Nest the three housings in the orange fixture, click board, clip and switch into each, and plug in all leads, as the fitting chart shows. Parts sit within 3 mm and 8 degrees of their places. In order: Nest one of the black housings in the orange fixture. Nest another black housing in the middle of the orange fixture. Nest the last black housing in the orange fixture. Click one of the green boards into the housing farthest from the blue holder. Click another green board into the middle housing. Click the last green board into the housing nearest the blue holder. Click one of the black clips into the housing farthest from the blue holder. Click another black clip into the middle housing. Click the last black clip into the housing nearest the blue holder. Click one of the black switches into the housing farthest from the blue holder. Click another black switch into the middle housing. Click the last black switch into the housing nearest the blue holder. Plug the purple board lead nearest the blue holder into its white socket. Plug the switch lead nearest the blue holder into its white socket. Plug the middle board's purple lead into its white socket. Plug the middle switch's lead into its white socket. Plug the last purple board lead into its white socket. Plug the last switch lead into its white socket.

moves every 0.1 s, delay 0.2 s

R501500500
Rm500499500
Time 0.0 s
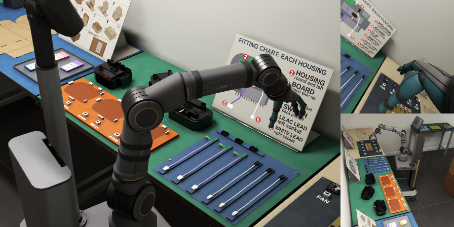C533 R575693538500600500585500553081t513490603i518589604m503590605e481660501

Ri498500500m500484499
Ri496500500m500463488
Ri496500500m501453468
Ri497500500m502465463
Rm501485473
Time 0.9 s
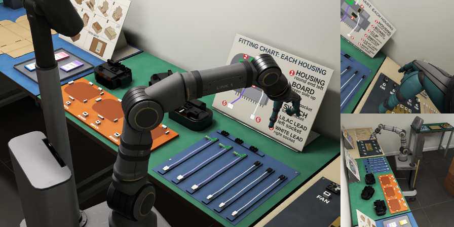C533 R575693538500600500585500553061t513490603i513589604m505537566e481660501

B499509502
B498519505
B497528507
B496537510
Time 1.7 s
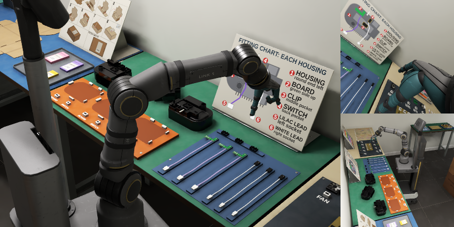C533 R562693556500600500583500556060t513489603i513589604m505536563e470660514

B492569518
B491572519
B491573520
B491573520
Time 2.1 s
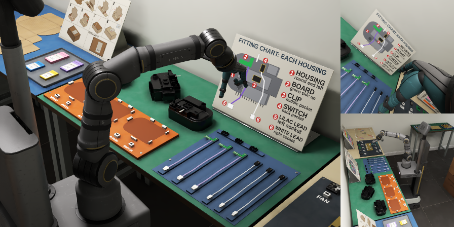C533 R542693582500600500580500560060t513489603i513589604m505536563e453660534

B491573519
B491571519
B492567518
B493561517
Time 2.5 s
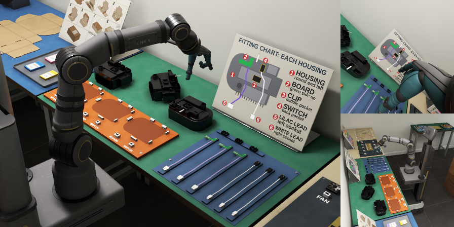C533 R517693610500600500577500564060t513489603i513589604m505536563e431660557

B493556515
B494549513
B495541511
B496532509
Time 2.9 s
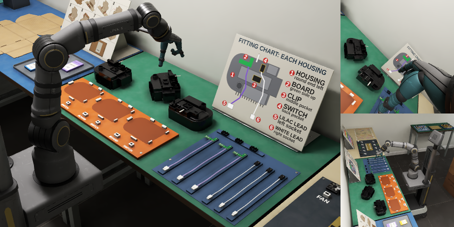C533 R495693632500600500574500568060t513489603i513589604m505536563e411660576

B497523506
B499514503
hold
hold
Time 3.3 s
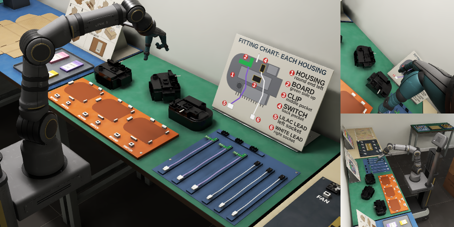C533 R484693642500600500572500569060t513489603i513589604m505536563e400660585

R501500499
hold
hold
hold
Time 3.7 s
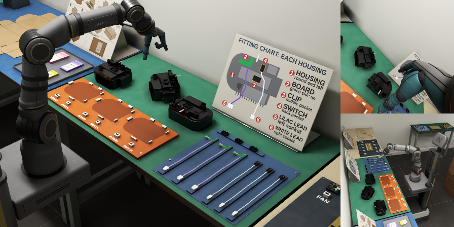C533 R484693643500600500572500569060t513489603i513589604m505536563e399660586

R496504507
R490510516500499500500
R482518530
R476523540500498500500
R472527546500498500500
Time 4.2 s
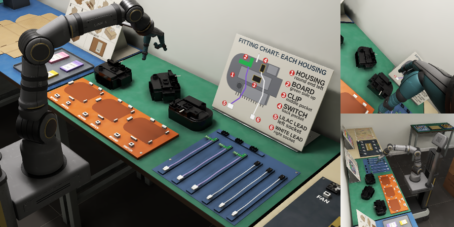C533 R483695645500600500572500570060t513489603i513589604m505536563e399660586

R470529548500498500500
R469530548500498500500
R469530549
R470529549501498500500
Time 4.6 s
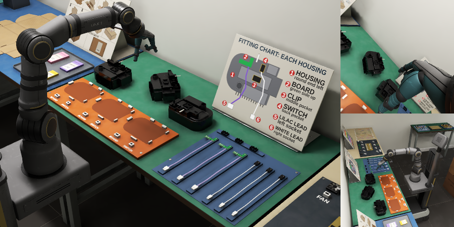C533 R473704660500600500570500571060t513489603i513589604m505536563e398660588

R470529549501498500500
R470529548501497500500
R469529548
R470529548500498500500
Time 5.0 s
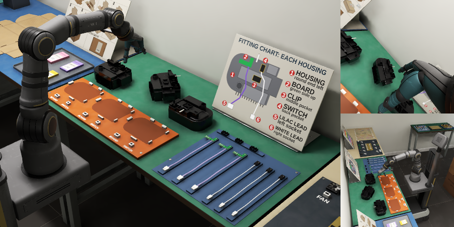C533 R462714678500600500569500573060t513489603i513589604m505536563e398661595

R470529549500498500500
R470529548500498500500
R470529548501498500500
R470529548501498500500e491523538
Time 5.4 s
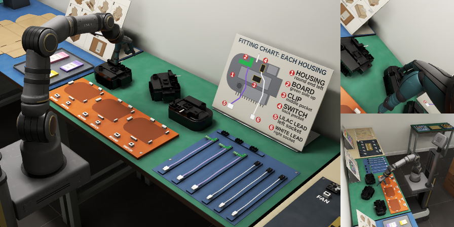C533 R451725695500600499567500574060t513489603i513589604m505536563e397665607

R470528548501498500500e491527538
R470527548501498500500e491531538
R471525547501498500500e494533535
R476520539501498500500e496530529
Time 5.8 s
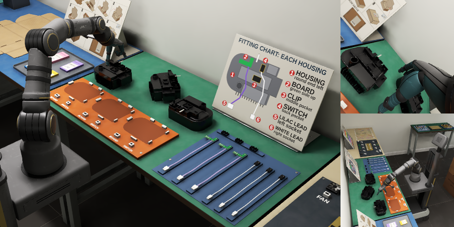C533 R440736713500600499565500576060t513489603i513589604m505536563e394673621

R482514529e498524521
R491506515e499513511
R496502506e499506505
Re499501501
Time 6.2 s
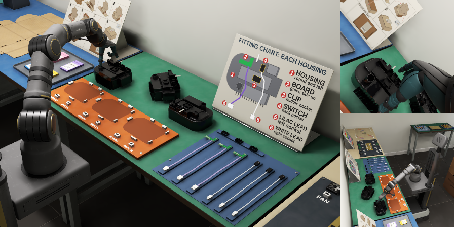C533 R430743728500600500563500577060t513489603i513589604m505536563e393684632

hold
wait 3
R502499499
R502498499
hold
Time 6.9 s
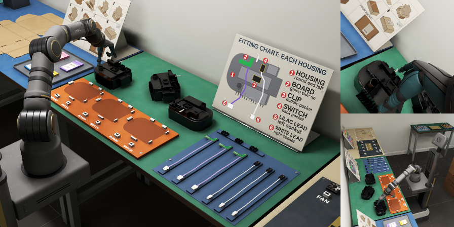C533 R429744730500600500563500578060t513489603i513589604m505536563e392686633

hold
hold
R502507499500499501500
R502515500
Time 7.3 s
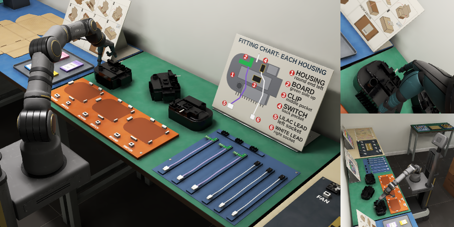C533 R430744730500600500563500578060t513489603i513589604m505536563e392686633

R502526500
R501530501500499500500
R501529500
R501523500
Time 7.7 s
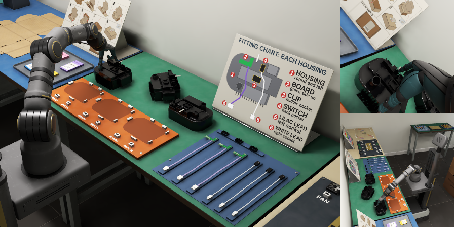C533 R430750730500600500562500578060t513489603i513589604m505536563e393687634

R501514499
hold
hold
Rt500503501i500497501
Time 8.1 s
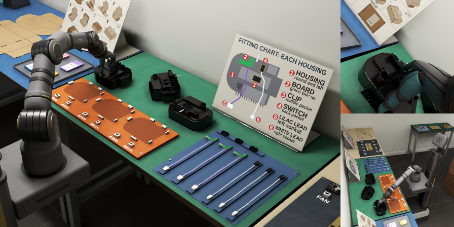C533 R430757730500600500562500579061t513489603i513589604m505536563e393689635

Rt500508501i500492502
Rt500511501i500488502
Rt500502500i500485501
Ri501484501
Ri501484501
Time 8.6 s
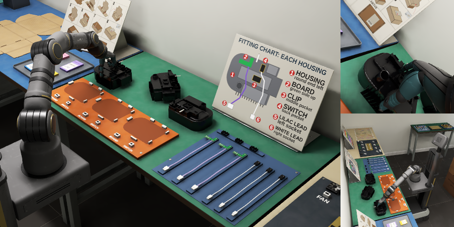C533 R430757730500600501562499579055t513494604i512587604m505536563e392689635

Rt500502501i501494501
Rt500512502i501490502m500500499
Rt500520502i501483501m501500497
Rt500525501i502476500
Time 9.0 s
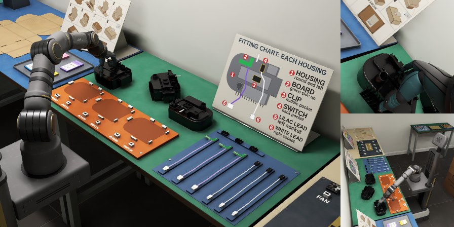C533 R430757730501600502562498578053t513492604i512580604m505536563e392689635

Rt500522501i502475500m500500497
Ri502476500m500500497
hold
Rm500500497
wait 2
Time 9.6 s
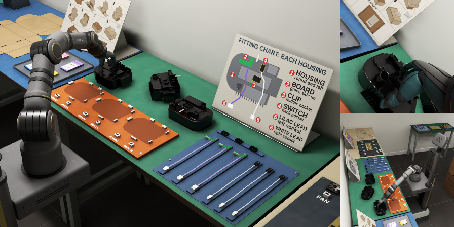C533 R430757730501600502562498578049t514496604i512580605m505537557e392689635

R501497499m500500498
R500489498
R495475492
R487465483m500501498
R475469470
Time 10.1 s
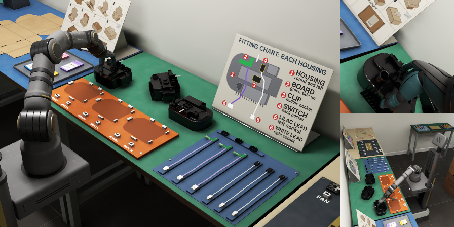C533 R430755730500600500562500578049t513496604i513580605m505537555e392689635

R465483460
R460493454
R458498452
R460501454499499500500
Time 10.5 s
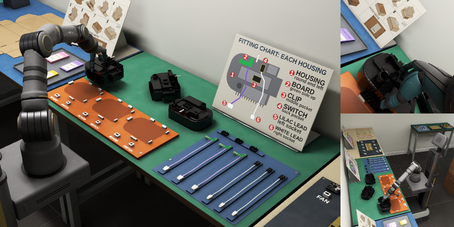C533 R420746719500600501562500579050t513496604i513580605m505538553e387678626

R462505458
R471507468
R481506478
R491504489
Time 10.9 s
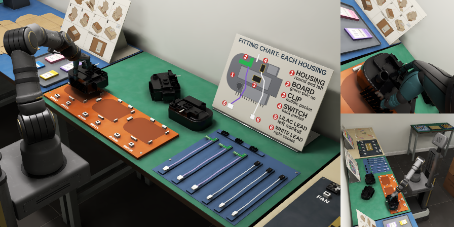C533 R406747703500600500561500579050t513496604i513580605m505538553e380668612

hold
hold
hold
hold
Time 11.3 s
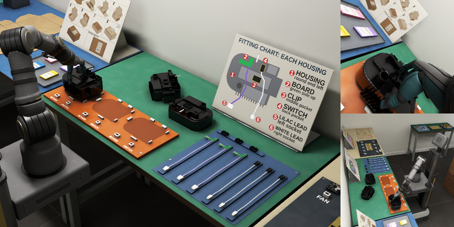C533 R402749699500600500561500579050t513496604i513580605m505538553e378666608

R500502501500502499500
R500504502500504498500
R499506501t502521502
R500506500
R501505499
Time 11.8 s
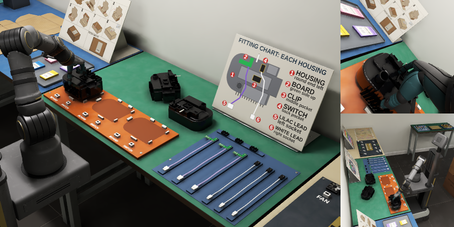C533 R402750700501600500563500578050t513496604i513580605m505538553e377667609

R501503500
R501502499
R500501499
R501501499
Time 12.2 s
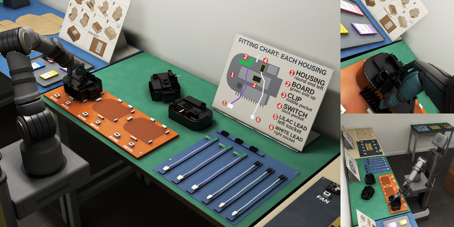C533 R402752700502600500564499577050t514496605i513579605m505538553e376668610

R502501501
R502501500
R501502499
hold
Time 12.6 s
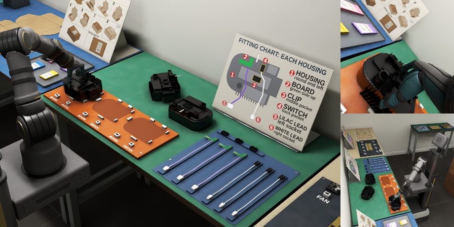C533 R402753700502600500564499577050t514496605i513579605m505538553e375668610

R501502499
hold
hold
R501499500500501501500
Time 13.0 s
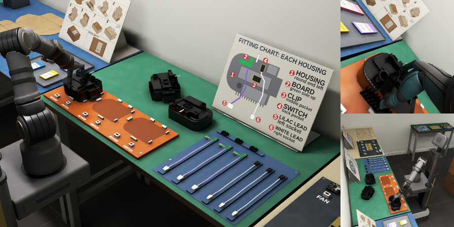C533 R402753700502600500564499577050t514496605i513580605m505538553e375669610

R500498499
hold
R499498498
R499499498
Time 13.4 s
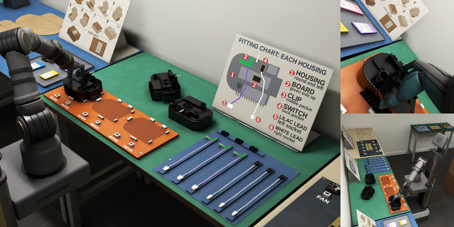C533 R402753700502600500564499577050t514496605i513580605m505538553e375669610

hold
R501500499
hold
R502501500
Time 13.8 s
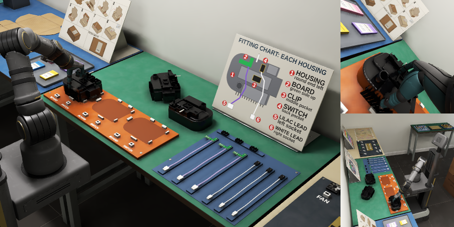C533 R401753700502600500564499577050t514497605i513580605m505538553e375668610

hold
R502501500
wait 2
R501499500500500500500
hold
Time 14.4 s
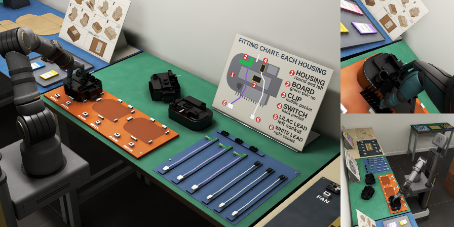C533 R402754700502600501564498577050t514496605i513580605m505538553e375669610

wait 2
R501500499t501513501i500486501
Rt500502500i500498500
R501501500t500499500i500501500
Rt500499500i500501500
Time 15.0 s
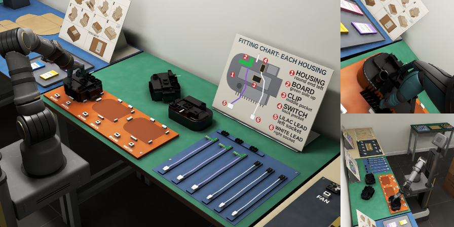C533 R402754700502600501564498577050t514496605i513580605m505538553e375669610

Rt500499500i500501500
Rt500499500i500502500
R501500499499500500500t500496499i501509498m500499503
Rt499496499i500509498m500499506
Ri500507498m500499506
Rt499499500i500501500m500500505
Ri500498501m500500504
